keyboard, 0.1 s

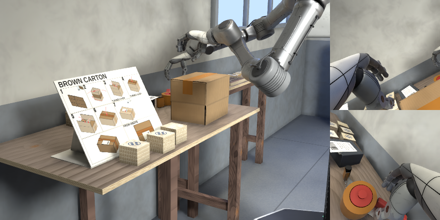R 54 356 2192, -13 99 -7, -99 -13 1, 52, tips 13 17 134, 25 85 136, 7 85 136, -11 85 131. L 100 180 1760, -39 80 45, 69 58 -44, 51, tips 13 -18 134, 25 -85 135, 6 -84 135, -11 -85 131. Base. Camera 485, 0 24 97, 100 0 0

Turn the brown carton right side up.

R> d15 r1 s15 k2 e2 j2 L> a5 f15 s8 i2 e1 l2
